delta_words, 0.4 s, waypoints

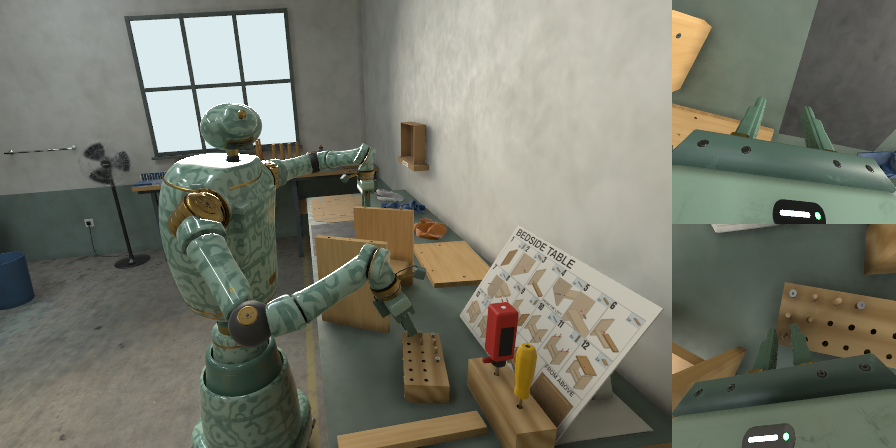R 144 551 792, 40 91 11, 27 0 -96, 19. L 90 432 1417, -1 100 0, -12 0 99, 50. Base. Camera 1443, -2 32 95, 100 7 0

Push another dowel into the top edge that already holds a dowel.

R down 6 tipaway 0 close 19 L right 0 B500500500
